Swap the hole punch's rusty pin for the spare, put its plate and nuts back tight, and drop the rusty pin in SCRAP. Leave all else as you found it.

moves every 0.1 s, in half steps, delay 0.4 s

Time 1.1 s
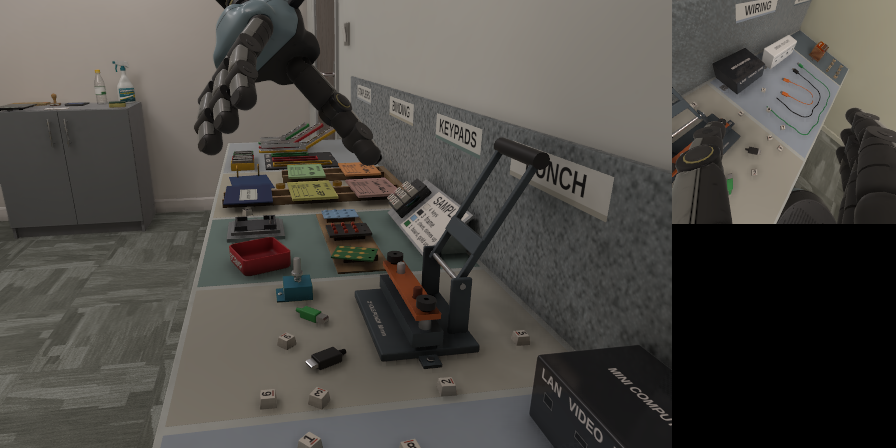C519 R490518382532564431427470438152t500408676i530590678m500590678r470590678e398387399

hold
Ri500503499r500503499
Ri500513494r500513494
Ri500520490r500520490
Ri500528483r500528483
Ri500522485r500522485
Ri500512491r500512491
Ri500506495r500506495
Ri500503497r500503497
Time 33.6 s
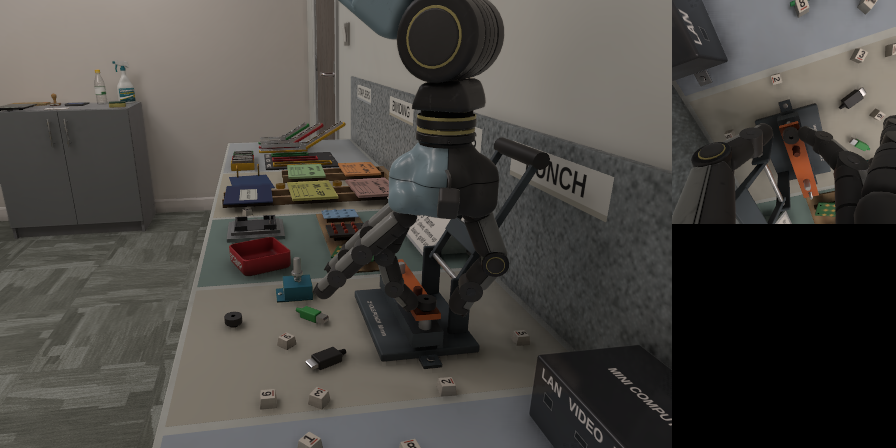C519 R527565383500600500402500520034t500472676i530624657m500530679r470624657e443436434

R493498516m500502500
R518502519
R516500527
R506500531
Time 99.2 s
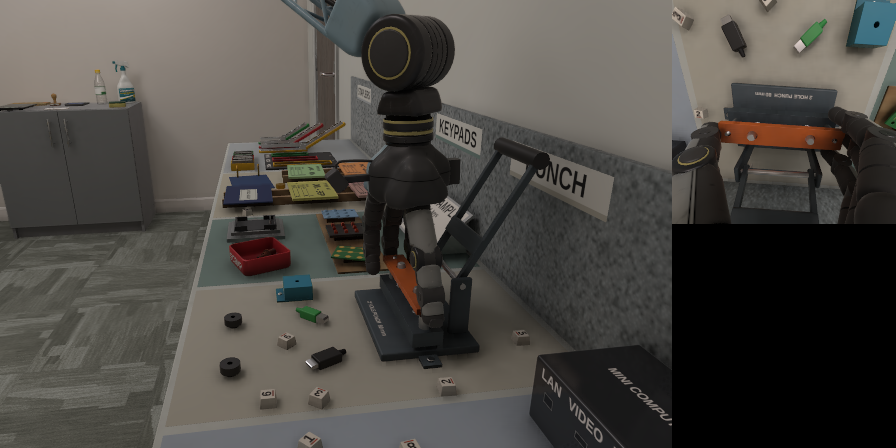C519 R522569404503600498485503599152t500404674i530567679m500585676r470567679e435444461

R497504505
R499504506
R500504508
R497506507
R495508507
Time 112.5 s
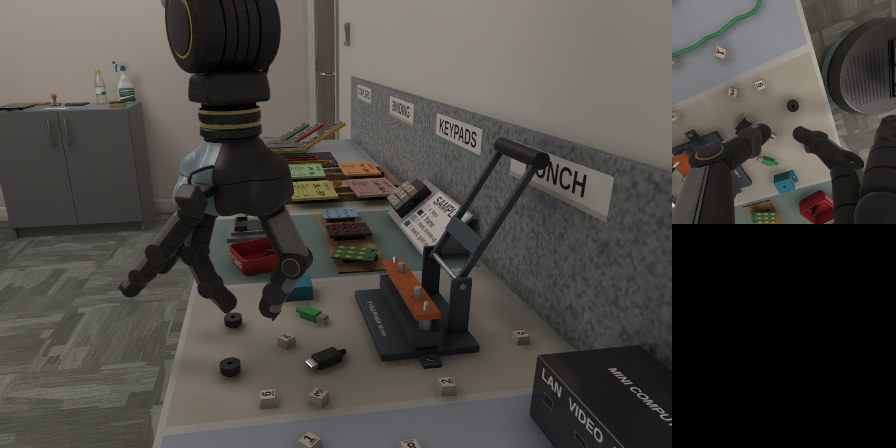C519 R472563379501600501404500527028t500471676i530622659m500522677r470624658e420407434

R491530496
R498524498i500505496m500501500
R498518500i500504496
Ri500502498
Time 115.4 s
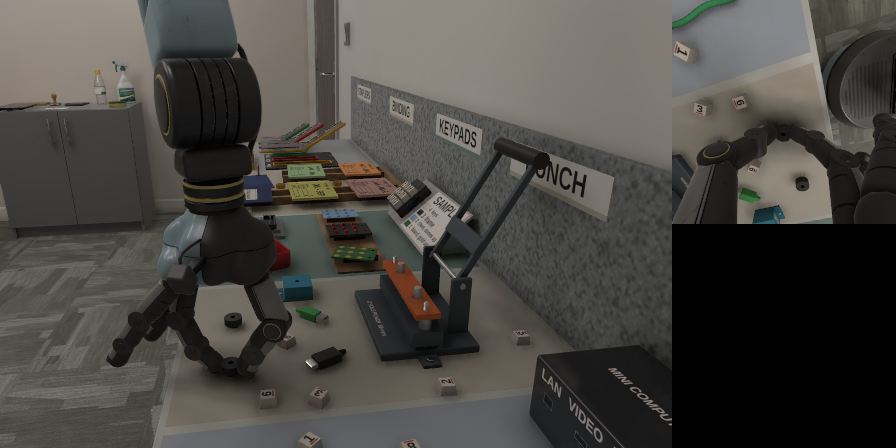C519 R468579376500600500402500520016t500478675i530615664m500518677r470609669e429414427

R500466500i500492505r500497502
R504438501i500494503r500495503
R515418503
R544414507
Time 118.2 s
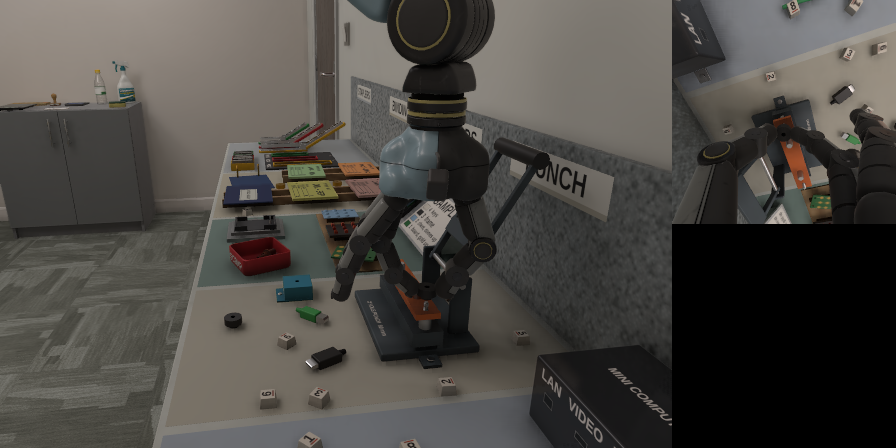C519 R524562385500600500402500520016t500479675i530595676m500518677r470601674e440432436

R500508500
R500506500500498500500
hold
hold
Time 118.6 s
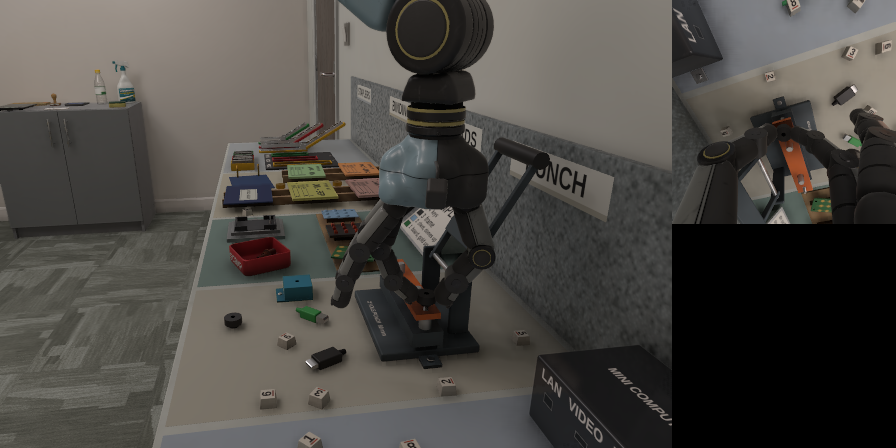C519 R524564386500600500402500520016t500479675i530595676m500518677r470601674e441433436

R498502500t500510496m500485494r500499500
R500502502t500503499m500495499
Rt500499500m500501500r500501500
R498502502r500501500
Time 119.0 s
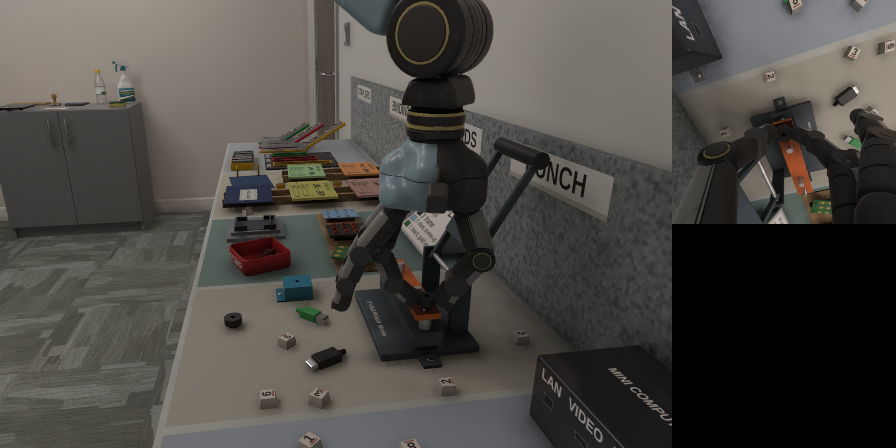C519 R524564386500600500402500520016t500479675i530595676m500518677r470600674e441434436

R491504504t500499500
R482504504t500499500m500501500
R480502494t500498500m500503500
R480502484t500499499m500504500
R476504481
R480504484
R523502485t500505498
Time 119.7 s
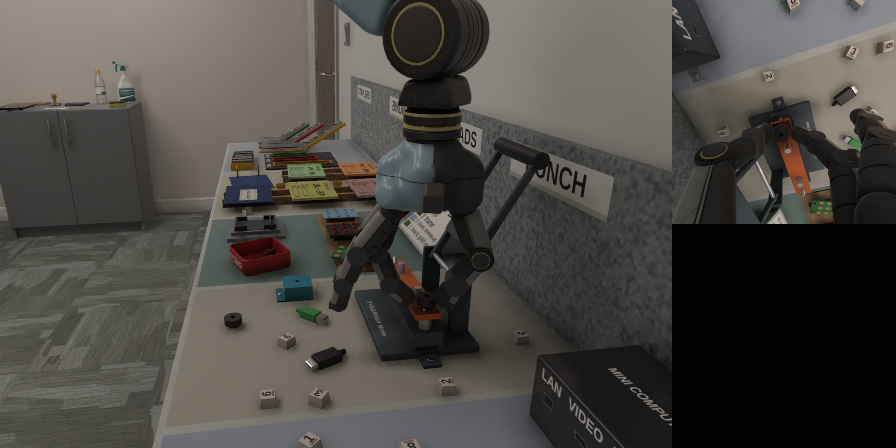C519 R523564386500600500402500520022t500474676i530595676m500520678r470601674e440433437

R563502487t500506498
R553502497t500503500i500507497m500501500r500506497
R510500510t500500501i500517491r500512492
R491496524i500516491m500499500r500510493
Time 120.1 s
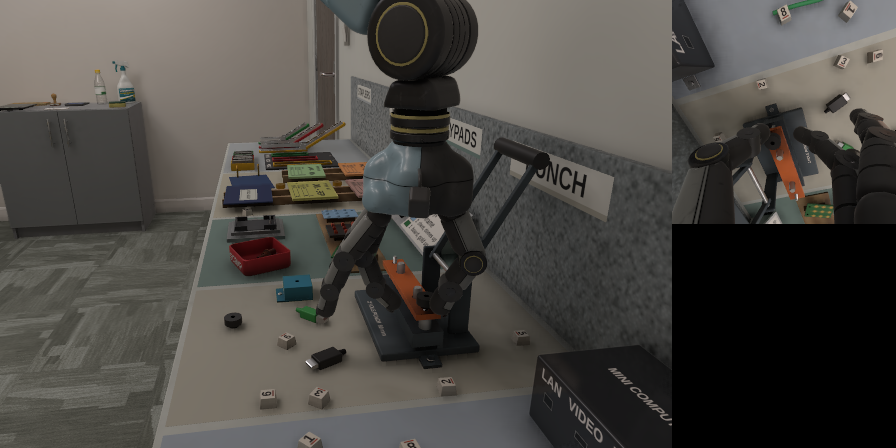C519 R520565383501600500402501520031t500469676i530595676m500523678r470601674e440431435

R494500532i500512492r500506496
R504500532i500505496r500506495
R506500531m500496499
R484500524m500495499r500505496
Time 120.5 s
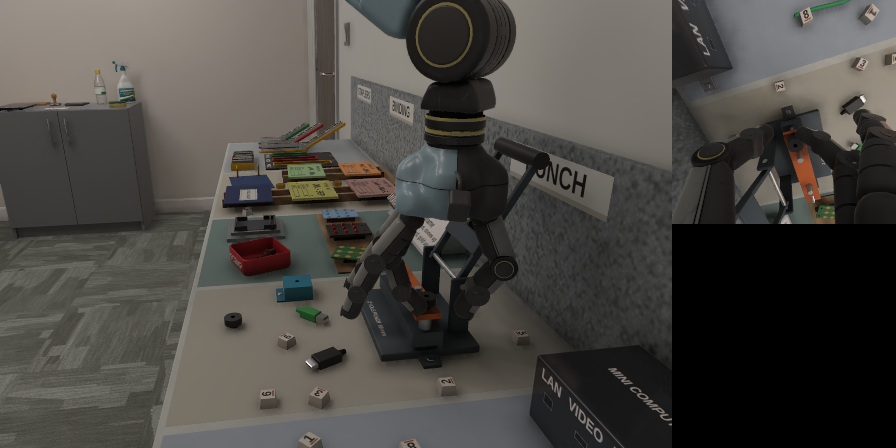C519 R528565381499600500402499519029t500474675i530602673m500526678r470608671e444437434

R462500514m500494499
R464498495i500504498m500498500
R486500480i500507495m500501500r500513490
R492502471
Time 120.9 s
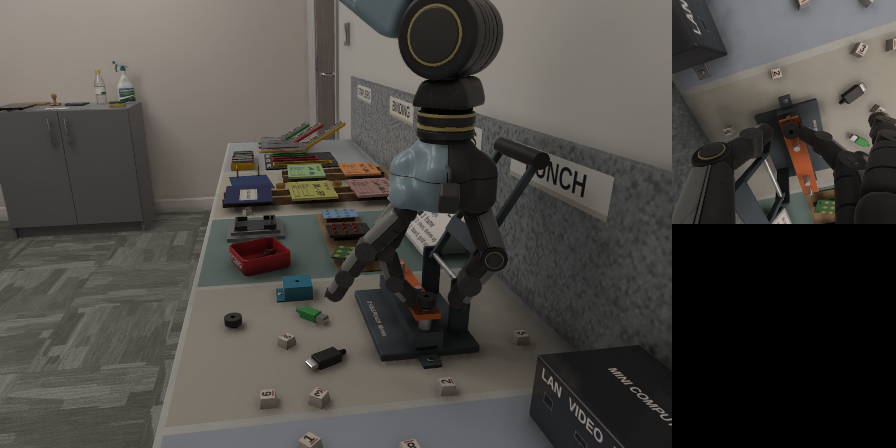C519 R527565387500600500402500519032t500473676i530613666m500529679r470609669e442436437

R486500470t500504499r500510492
R479500478t500505499
R482502483r500501499
R523500485t500507498
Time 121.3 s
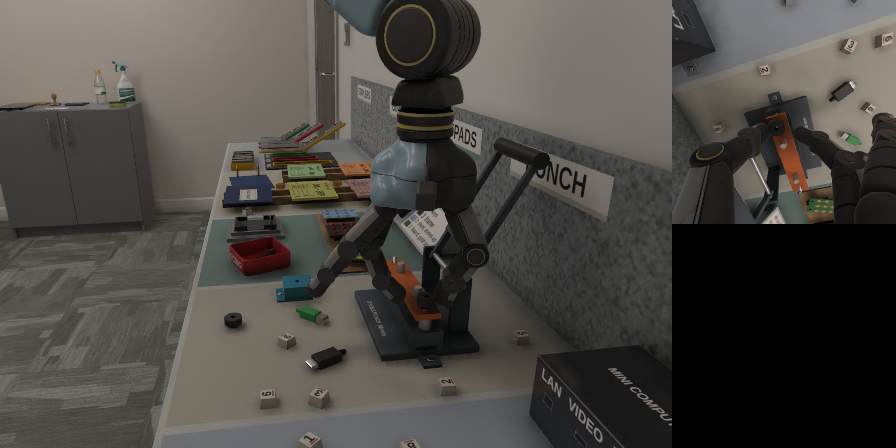C519 R523565388501600500402500519031t500469676i530617663m500524678r470612668e440433438

R563500487
R553502497t500502499i500501499r500501499e521528483
R510502510t500499500i500503498r500502498
R491496524t500498501
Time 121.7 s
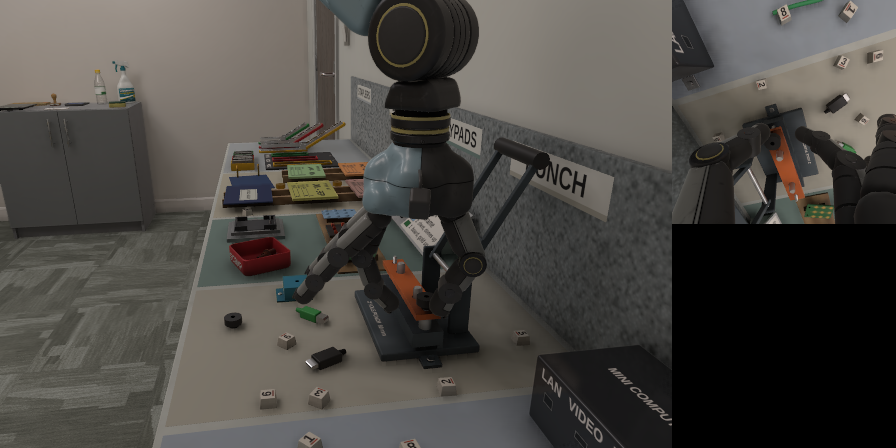C519 R520565382500600500402500520032t500471676i530620661m500525678r470621660e441433435

R494500532i500502498
R504500532m500498500
R506500527m500496499
R486500521m500495499
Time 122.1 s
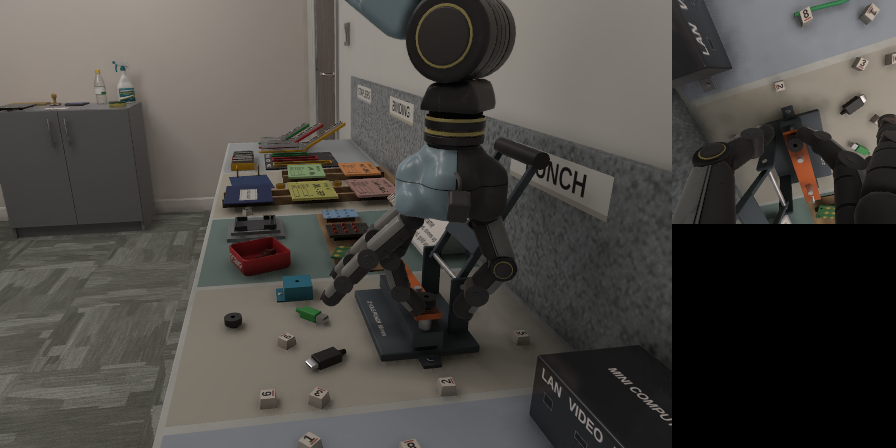C519 R527565381499600500402499520029t500474675i530621660m500527678r470622659e444436433

R462500514
R464498495m500498500
R486498480i500501499m500501500
R494502471
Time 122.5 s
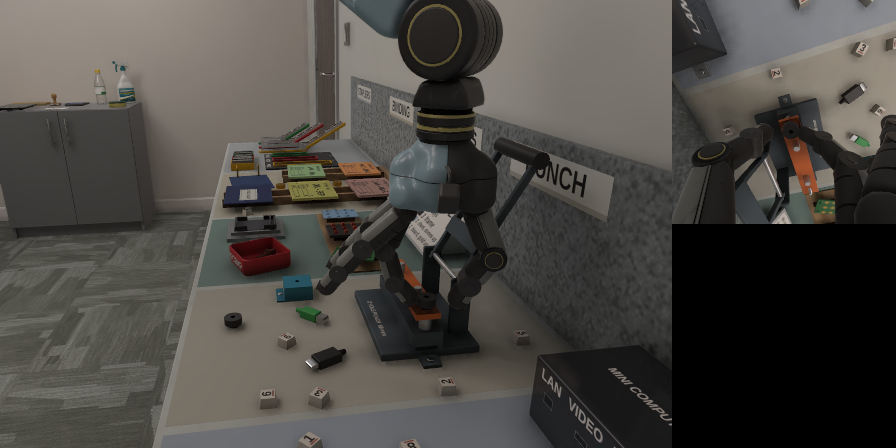C519 R527565387500600500402500519033t500473676i530623658m500529679r470623658e442436437

R486500470t500504499
R479500476500500500500t500505499
R482500481
R523500483t500507498
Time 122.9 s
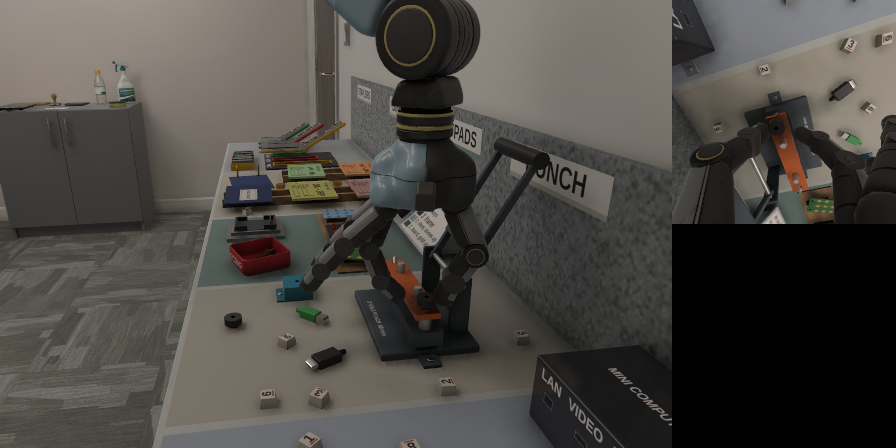C519 R523565388500600500402500519032t500469677i530623658m500524678r470623658e440433438

R562500485t500507498
R553502497t500502499r500501499
R510502510t500499500
R491496524
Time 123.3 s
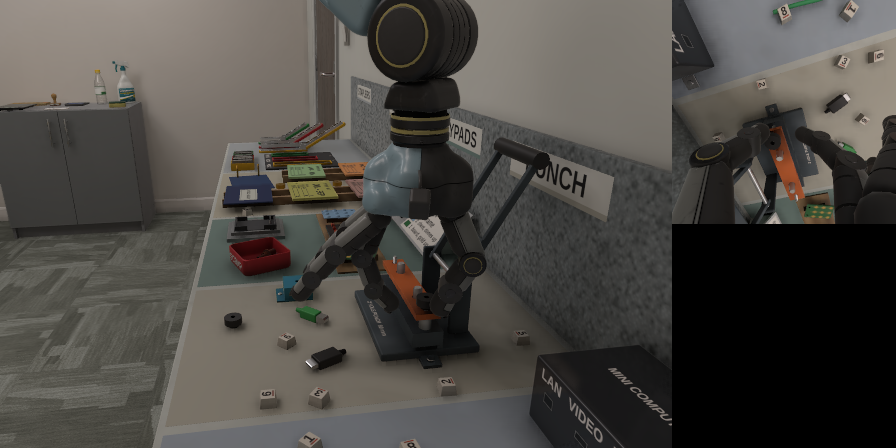C519 R520565383501600500402500519033t500469677i530624657m500525678r470623658e440431435

R494500532t500498501
R504500532m500498500
R506500529m500496500
R486500521
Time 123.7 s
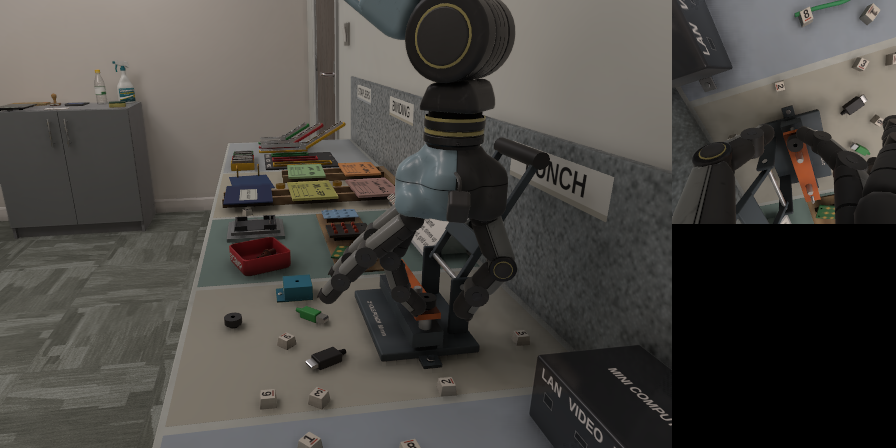C519 R527565381500600500402500519029t500474675i530624657m500527678r470624658e443437434

R462500514m500494499
R464498495
R486500482i500501500m500500499
R498502482t500503499m500501500
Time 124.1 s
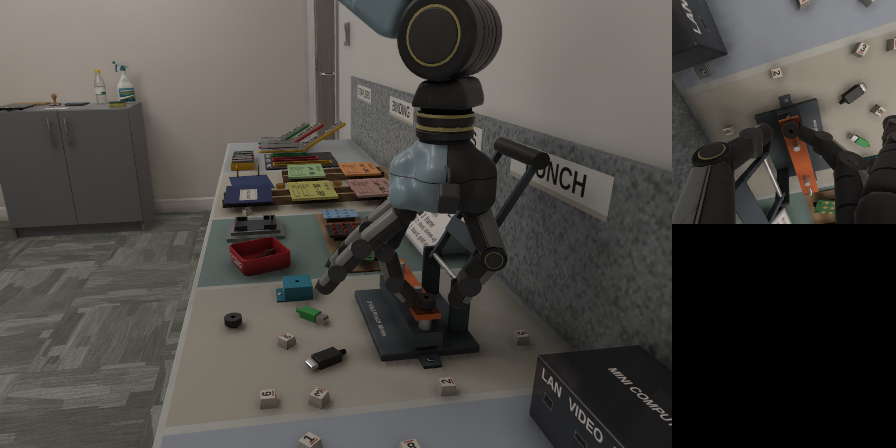C519 R527565387500600500402500519033t500472676i530624657m500529679r470624657e442436437

R498500490m500502500
R498500498t500504499
Rt500505498
R497500496
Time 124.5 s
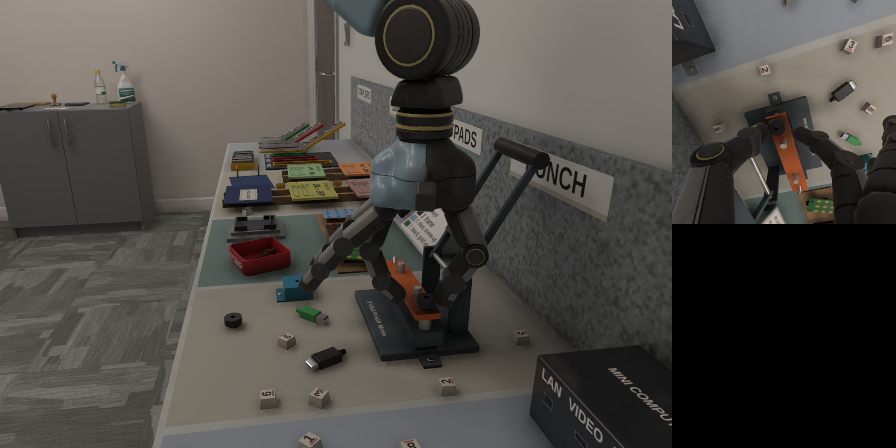C519 R523565388501600500402501519031t500469677i530624657m500524678r470624657e440433438

R492500489t500506498
R486500480
R480500480
R482500483t500507498
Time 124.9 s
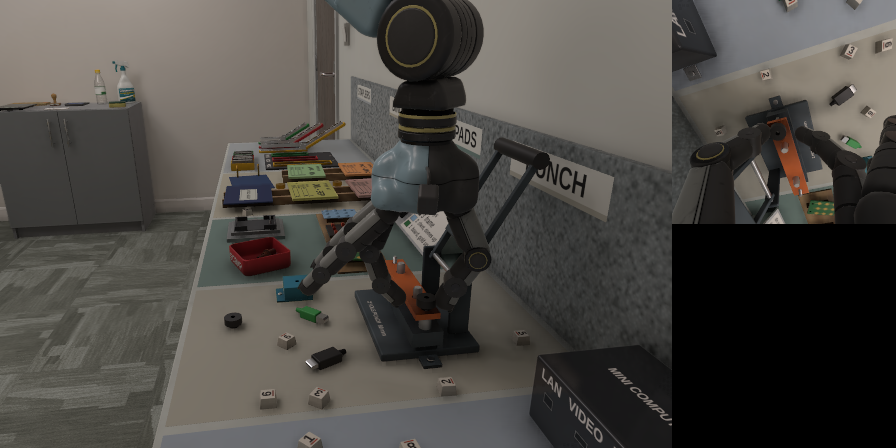C519 R523565386500600500402500519032t500470676i530625657m500525678r470624657e440433437

R523500485t500508498
R563500487
R553500497t500502500
R511500512t500498501
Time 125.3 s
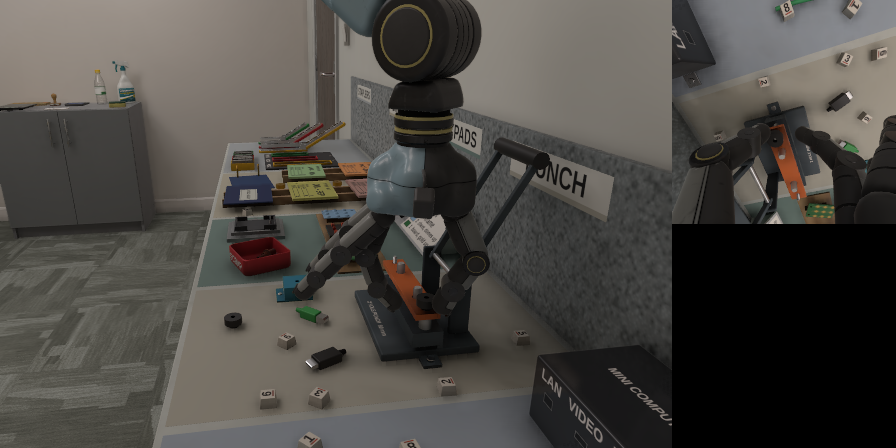C519 R521565383500600500402500519033t500469676i530625657m500525678r470624657e440432436

R491496524t500496501m500498500
R494500530
R504500530m500497500e494494509
R506500527m500496499
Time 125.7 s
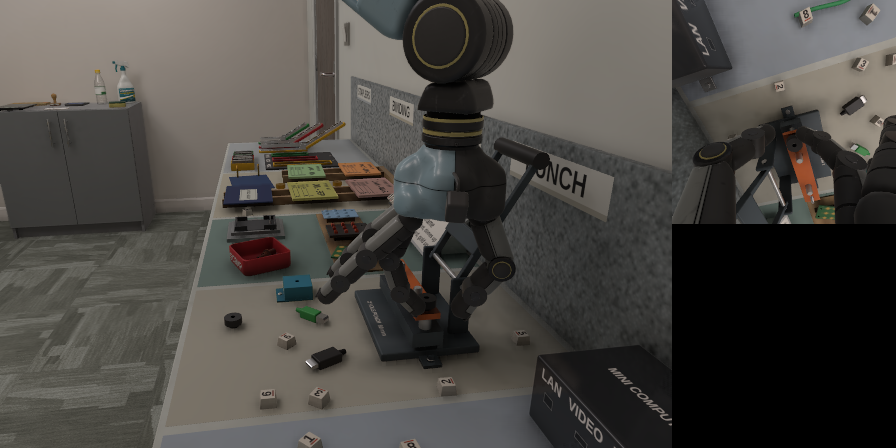C519 R528565381499600500402499519028t500476674i530625657m500527678r470624657e444437434

R486500523m500495499
R462500514m500494499
R465498497m500497499
R486498480m500501500
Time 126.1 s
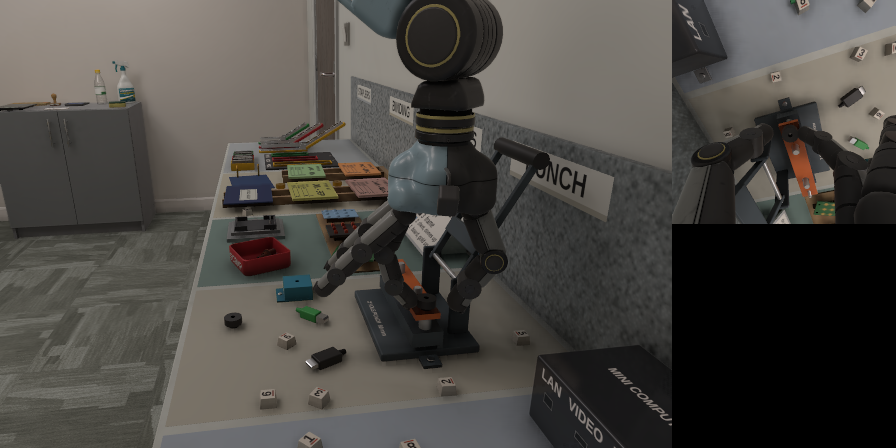C519 R527565386500600500402500519033t500473675i530625657m500529679r470624657e442436436

R494502471t500503500
R486500470
R479500476t500505499
R482502481
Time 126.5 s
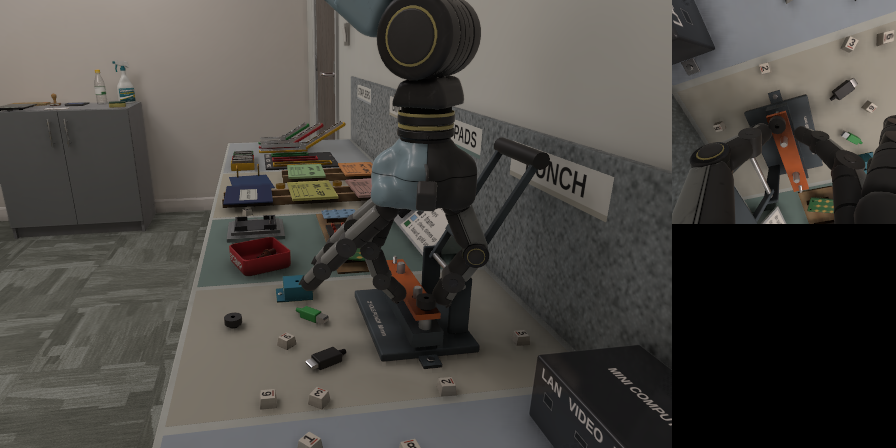C519 R522565389501600500402501519031t500469676i530625657m500524678r470624657e439432438

R523502485t500507498
R562500485t500507499
R552502495t500503500
R512500510t500499500
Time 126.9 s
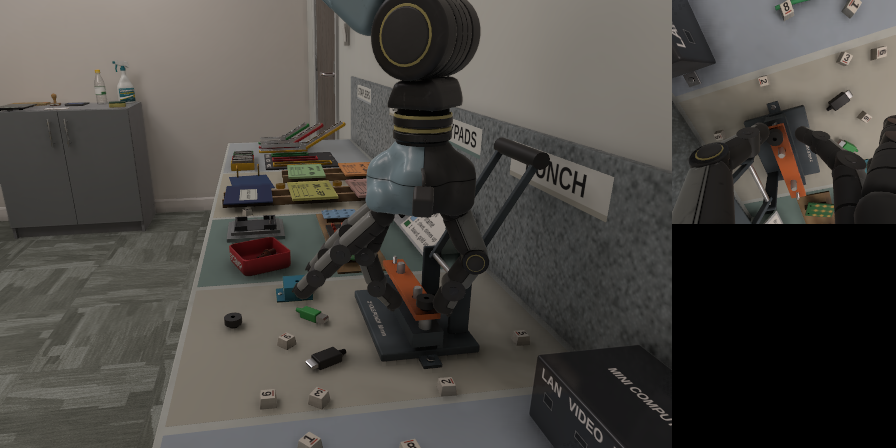C519 R521565383501600500402500519034t500468677i530625657m500525678r470624657e440431436

R491496526
R494500532m500498500
R504500530
R506500527t500499500m500496499
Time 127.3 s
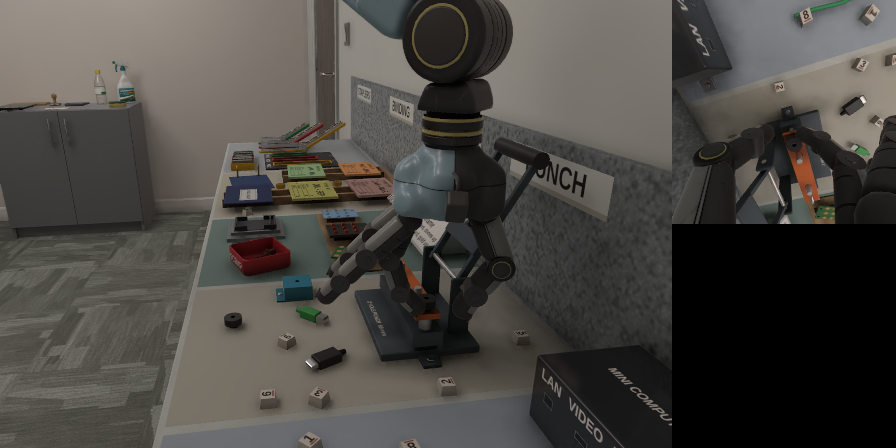C519 R528565381499600500402499519029t500475675i530625657m500527678r470624657e444437433

R484500524m500495499
R462500516m500494498
R467498497m500497499
R486500480m500501500
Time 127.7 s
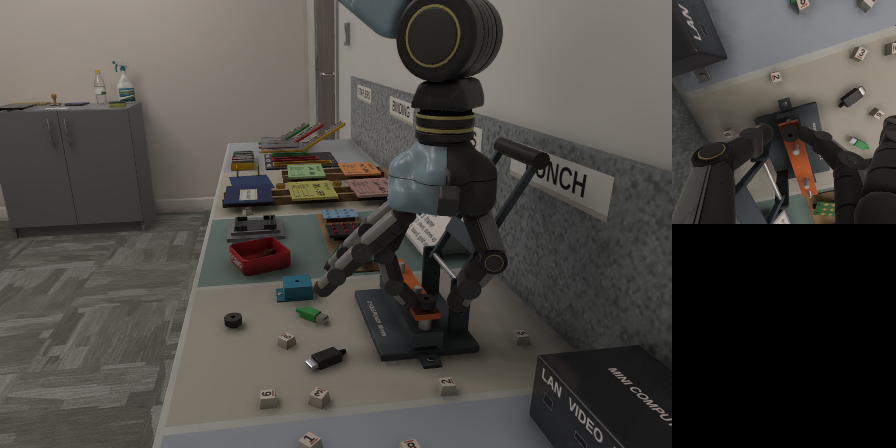C519 R527565386500600500402500519033t500473676i530625657m500529679r470624657e442436436

R492502471
R486500472t500503500
R479500478t500504499
R482502483t500506499
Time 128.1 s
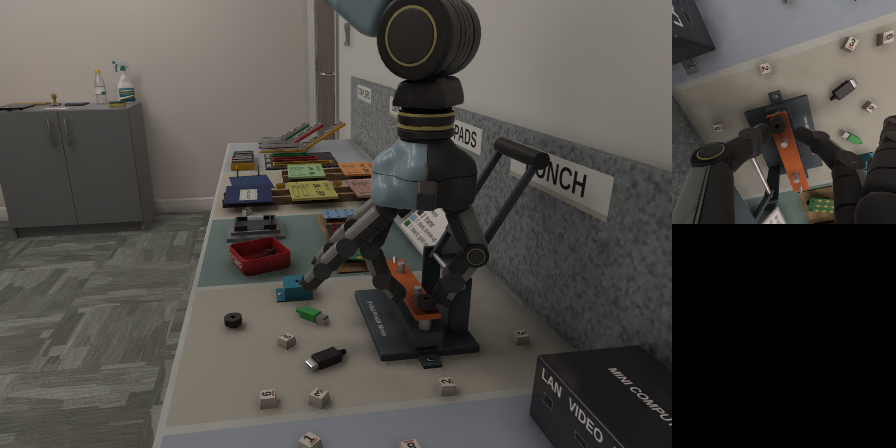C519 R523565389501600500402501519031t500470676i530625657m500524677r470624657e440433439

R523500485t500507499
R562502485
R552502495t500503499
R512502510t500499500
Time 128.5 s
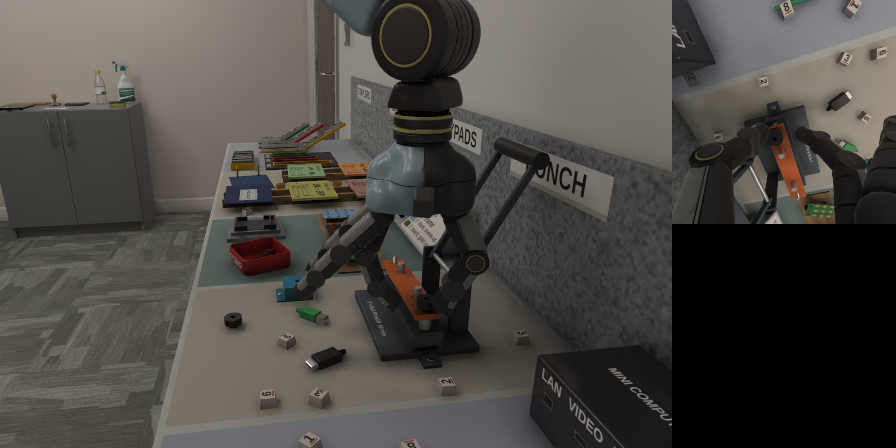C519 R520565383501600500402501519034t500469676i530625657m500525678r470624657e440431436

R491496524m500498500
R494500532
R504500532m500497500
R506500529
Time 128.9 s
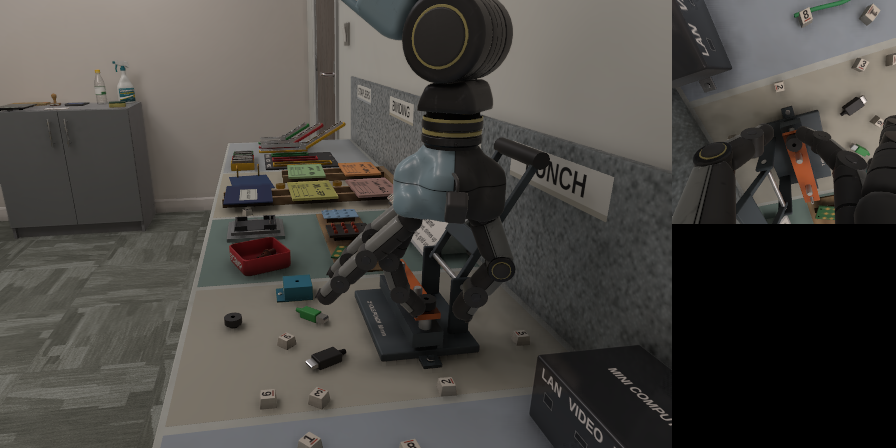C519 R528565381499600500402499519030t500474676i530625657m500527678r470624657e444437433

R484500524t500499500m500494499e487484509
R462500514
R464498495m500496499
R486500482m500501500
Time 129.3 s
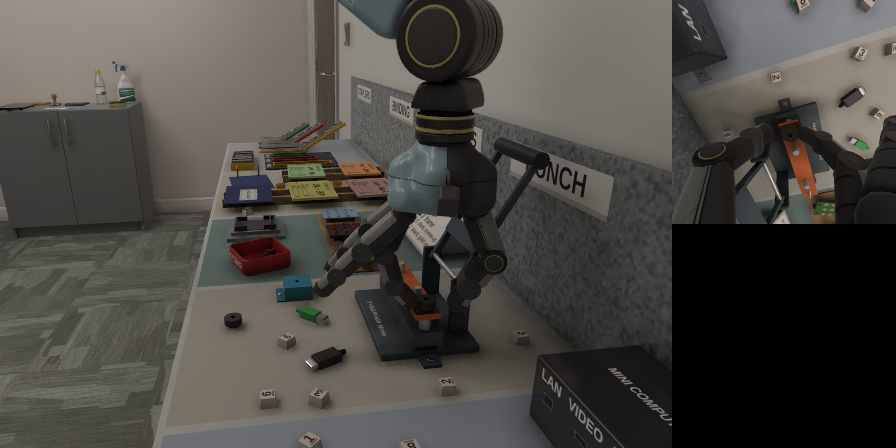C519 R527565386500600500402500519033t500473676i530625657m500529679r470624657e442436437

R498502482
Rt500504499
R497500496
Rt500505499
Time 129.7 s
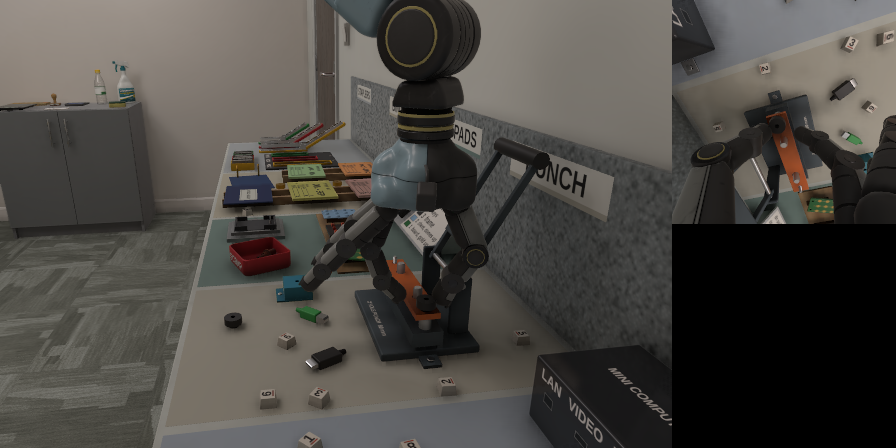C519 R522565389501600500402501519030t500470676i530625657m500524678r470624657e439432438

R497500495
R491500487t500506499
R485500479
R479502476t500507499
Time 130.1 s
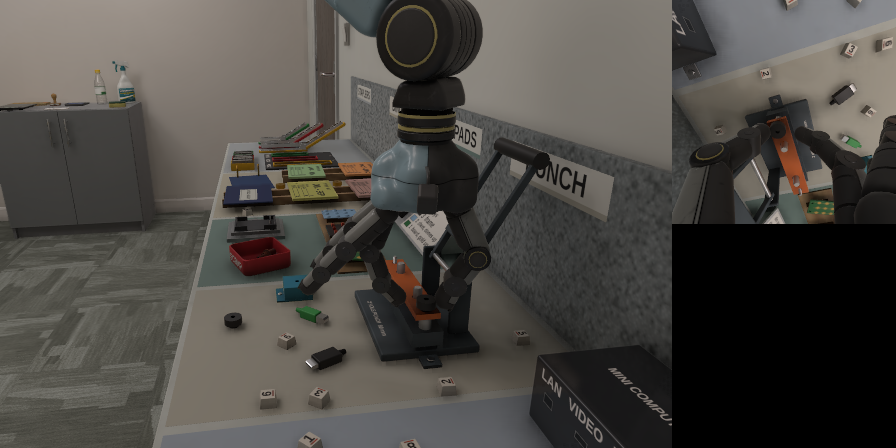C519 R523565387501600500402500519032t500469676i530625657m500525678r470624657e440433437

R482502481t500508498
R523500483t500508498
R560502484t500509498
R550502494t500503499
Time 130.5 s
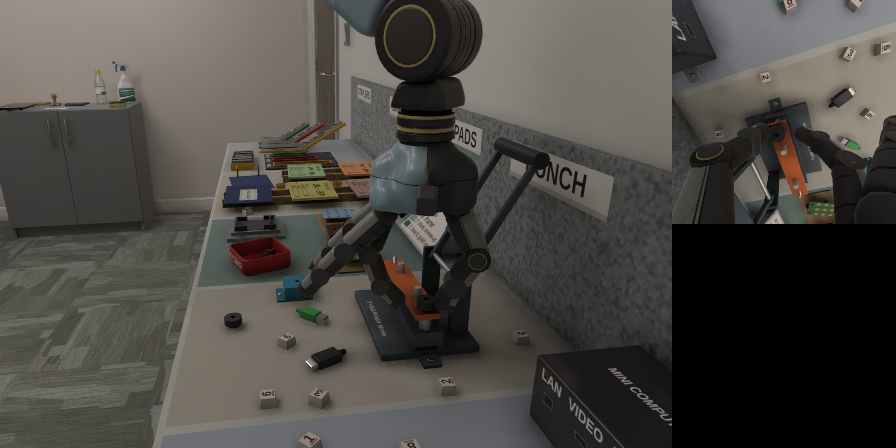C519 R522565385501600500402501519033t500469677i530625657m500525678r470624657e440432436

R511502512t500498500
R491498524t500496501
R496500531
R505500536
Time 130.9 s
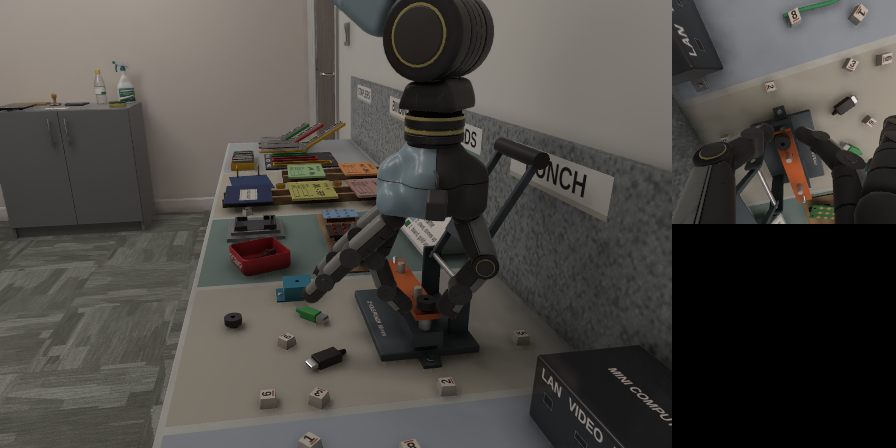C519 R526565381500600500402500519026t500475675i530625657m500525678r470624657e443435433

R506500538
R487500535
R466500532m500496499
R467498507
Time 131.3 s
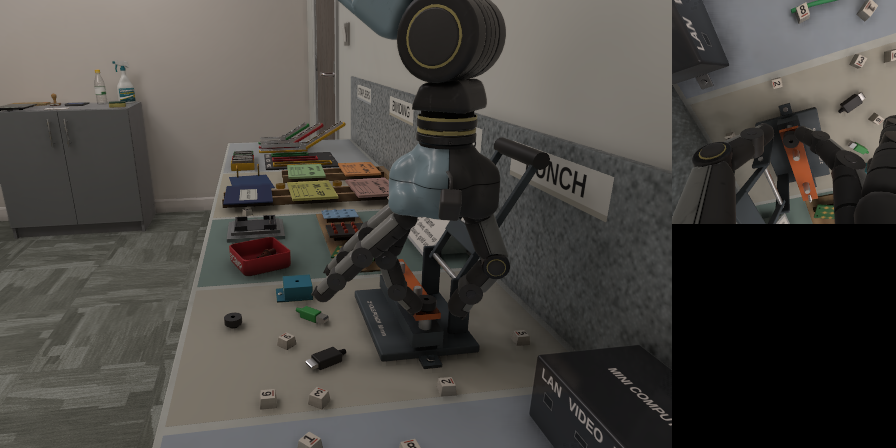C519 R527565383500600500402500519029t500474676i530625657m500526678r470624657e443436435

R486500480500498500500m500499500
R503502477500488502500
R506500480500480500500
R508500488500474500500t500502499
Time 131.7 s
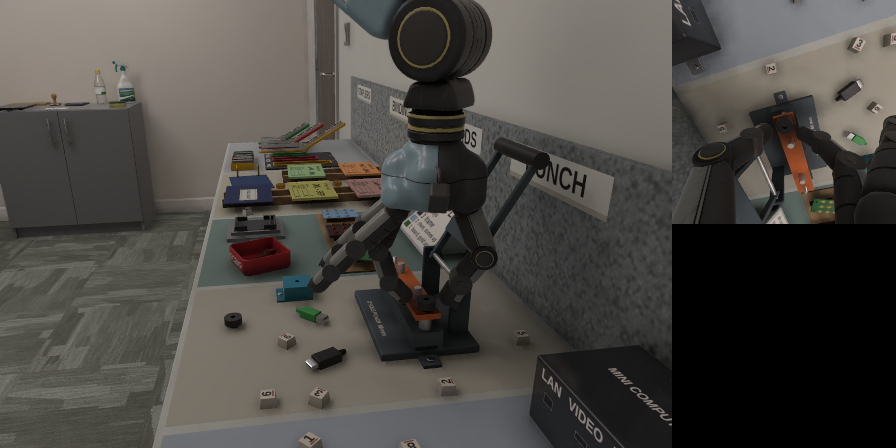C519 R524565389500600500402500519030t500473676i530625657m500526678r470624657e440434439

R509500494500474500500t500502499
R506500501500482500500
R503498504t500501500
R500498502t500499500
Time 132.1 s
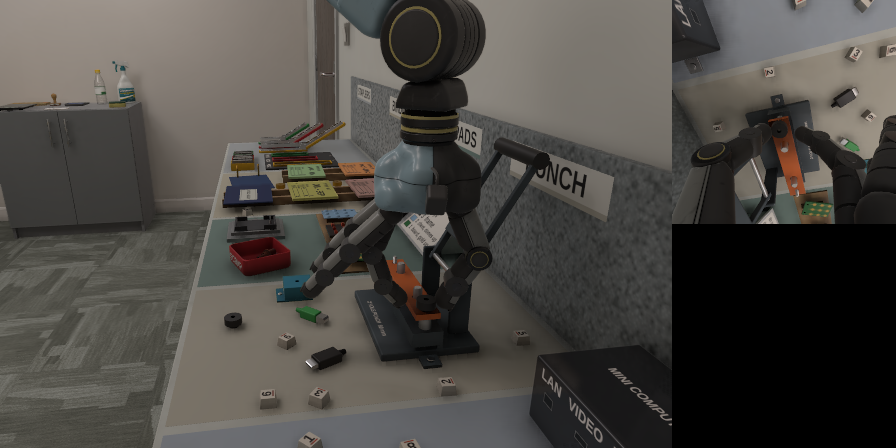C519 R523565387500600500401500511031t500471676i530625657m500525678r470624657e440433436

Rt500501500m500498500
Rt500504500m500495500
Rt500508500m500495500
Rt500504500m500495500
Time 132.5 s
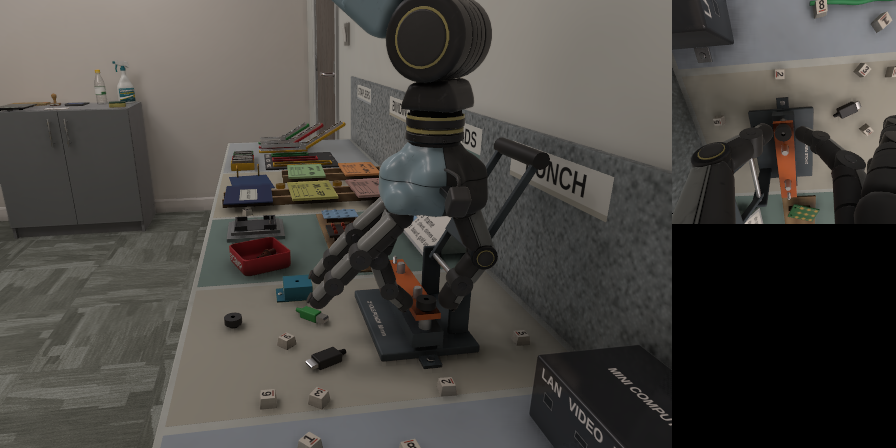C519 R524565386500600500400500498029t500473676i530625657m500525678r470624657e441433434

Rt500504500m500495500
Rm500495498
Rt500510497i500496503m500484494r500495504
Rt500517493i500493506m500474488r500493506
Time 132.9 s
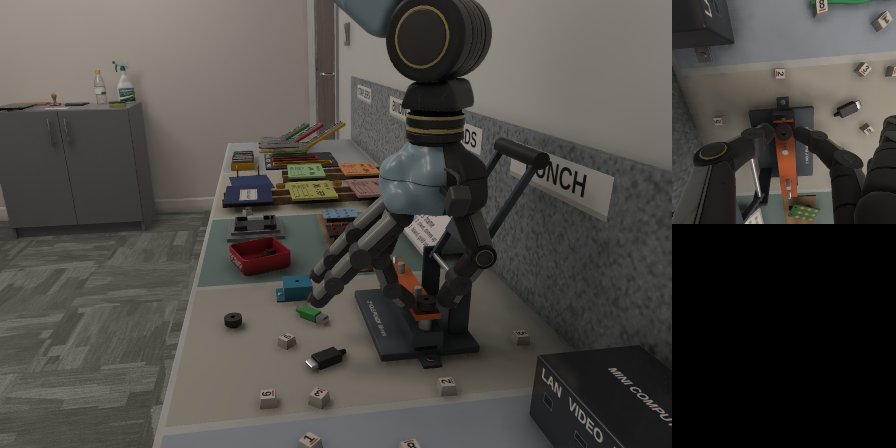C519 R525565386500600500400500498022t500476676i530625657m500522678r470624657e441433434

Rt500519491i500493506m500471486r500492506
Rt500520492i500492506m500471486r500492506
Ri500492506r500492506
Ri500492506r500492505
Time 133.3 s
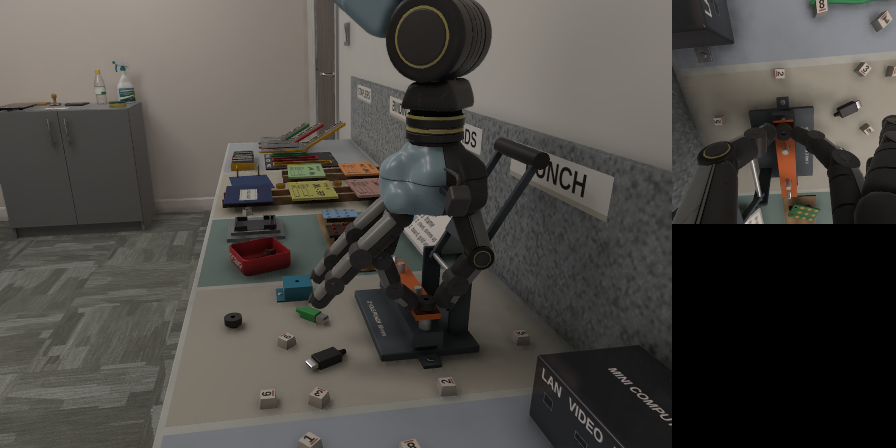C519 R525565386500600500400500498017t500478676i530622659m500518678r470622659e441433434

R498500500500502500500i500492505r500492505
R498500500500514500500i500492505r500492505
R500500500500526500500i500493504r500492505
R500500500500532500500i500493504r500492505
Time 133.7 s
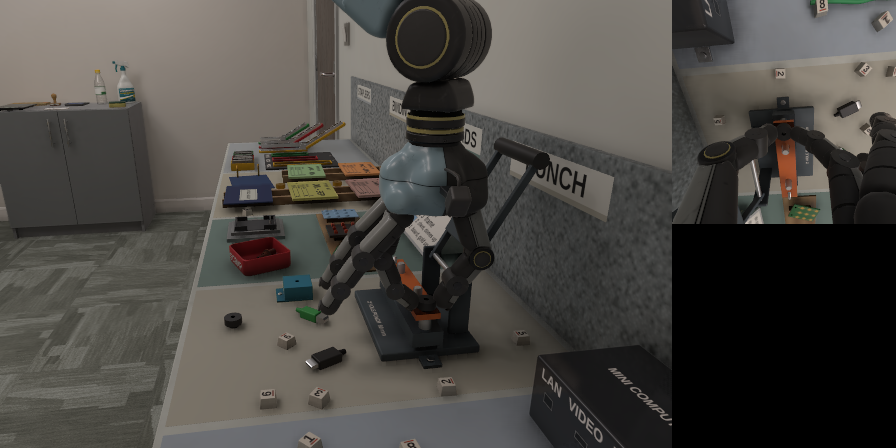C519 R525565386500600500400500498015t500479675i530613666m500518678r470612666e441433434

R500500500500534500500i500494503r500491504
R498500500500534500500
R500500500500534500500i500496502r500496502
R500500500500534500500
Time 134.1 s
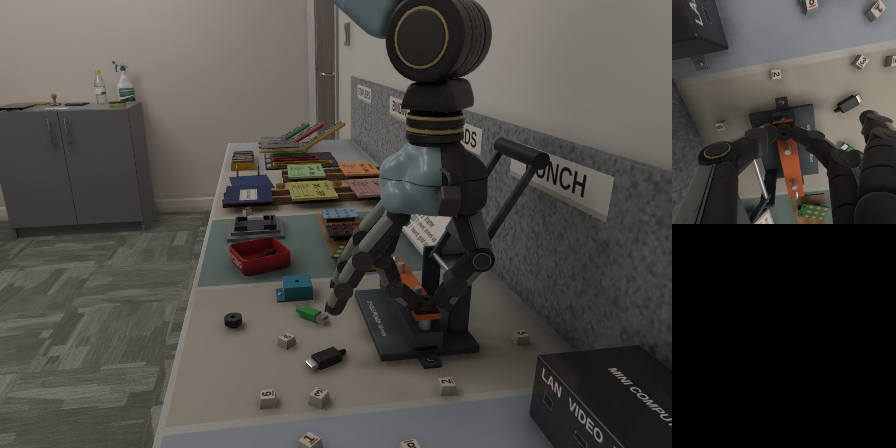C519 R525565386500600500401500510016t500479675i530604672m500518678r470603672e441434436

R500500500500534500500i500497501
R500500500500534500500e501504506
R500500500502532500500
R500500500502520500500i500499500
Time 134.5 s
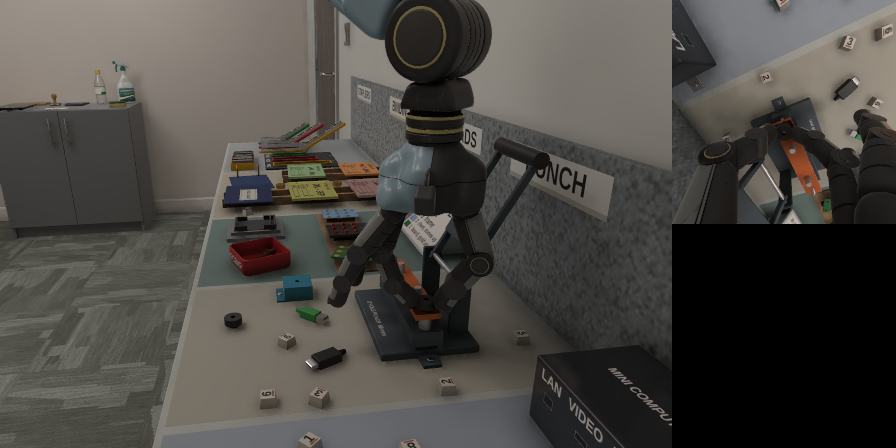C519 R525565386501600500406501533016t500479675i530598675m500518678r470595676e441435438

hold
hold
Rt500515494m500477490
Rt500505498m500492497
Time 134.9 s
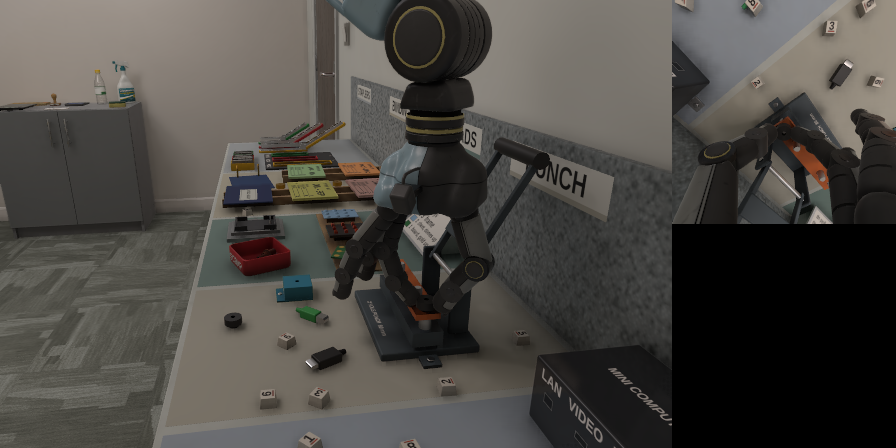C519 R525565386501600500415500553016t500479675i530596676m500518678r470595676e441437440

Rt500499500m500500501
Rm500501500
Rt500499500
Rm500500499
Rt500497500m500502500
Rt500495500i500510495m500505500r500510495
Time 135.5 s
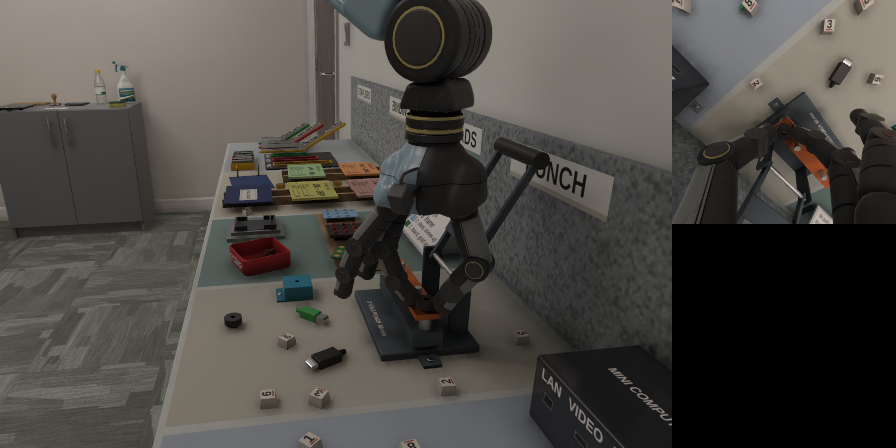C519 R525565386501600501415500553018t500478676i530595676m500520678r470595676e441437440

R498500498t500494500i500520489m500506500r500517491
Rt500497500i500520488m500503500r500519489
Ri500518488r500516489
Ri500512491r500511491
R500496500i500508494r500509492
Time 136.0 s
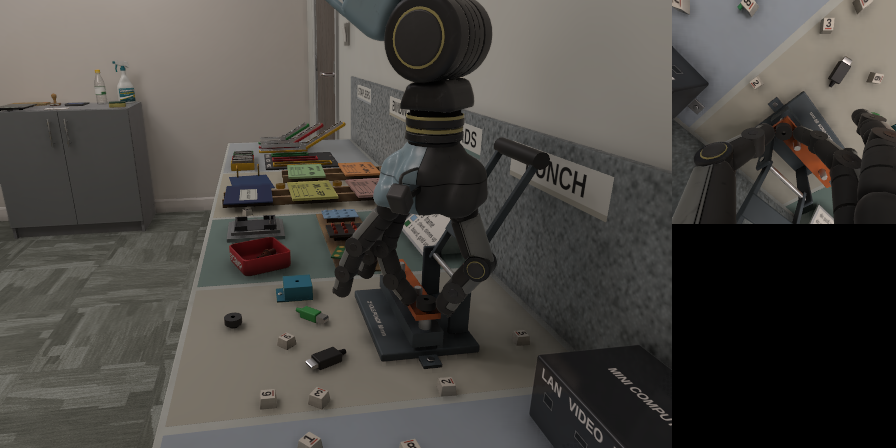C519 R525565386501600501416500554026t500474676i530600674m500524678r470600674e442437440

R498482500r500507494
R492466502i500502498
R477460507500490500500
R460466512498478500500
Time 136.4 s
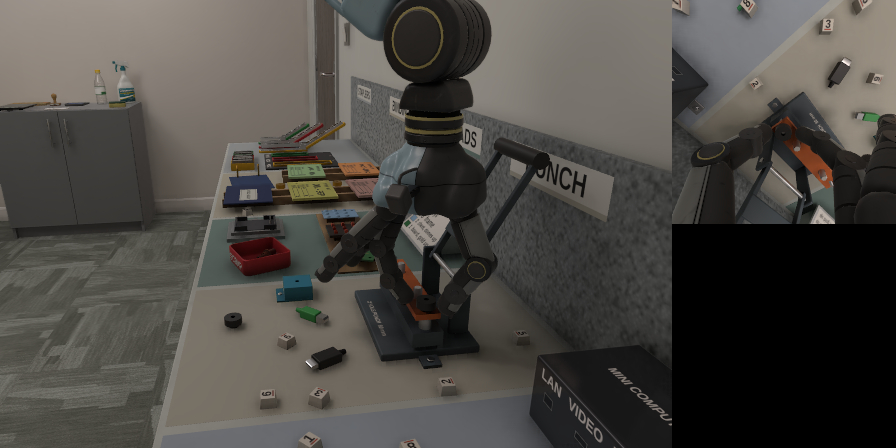C519 R524565386501600501416500554031t500472676i530621660m500526678r470619662e441437440

R440480516498468500500
R429492521500462502500
R422498520500460502500
R423500522500460500500
